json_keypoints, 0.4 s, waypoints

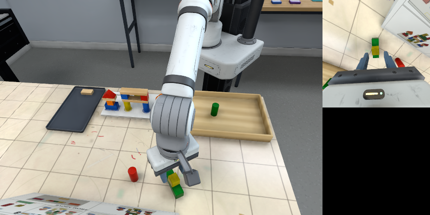R 671 359 79, 0 -1 -100, 95 -32 0, 45. Base. Camera 847 527 566, -47 -53 -71, -72 70 -4
{"arm": {"points": [671.8, 359.6, 198.7, 640.5, 369.0, 78.8, 701.9, 348.6, 78.7]}, "base": [0.0, 0.0, 0.000]}

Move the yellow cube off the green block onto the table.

{"arm": {"points": [669.2, 361.4, 165.9, 638.1, 371.3, 46.0, 699.1, 349.9, 45.8]}, "base": [-0.1, 0.0, 0.000]}
